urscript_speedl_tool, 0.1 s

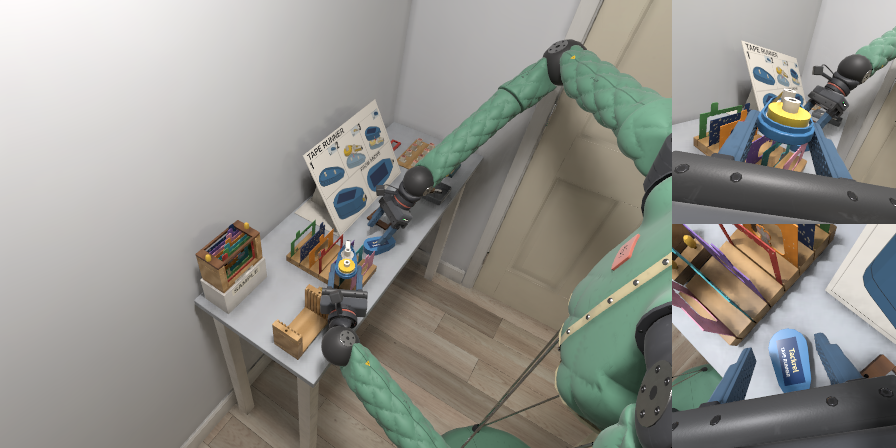R 170 969 919, -49 85 -17, -33 0 94, 69. L 65 876 692, 7 -5 100, 100 0 -7, 56. Camera 1048, 3 71 70, 100 -4 0

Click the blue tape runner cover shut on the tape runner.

speedl(in_tool([-0.057, -0.007, 0.098, -0.06, 0.04, -0.05]), a=5) # right
rq_move(95) # right
speedl(in_tool([0.000, 0.000, 0.000, 0.00, 0.00, 0.00]), a=5) # left
rq_move(147) # left
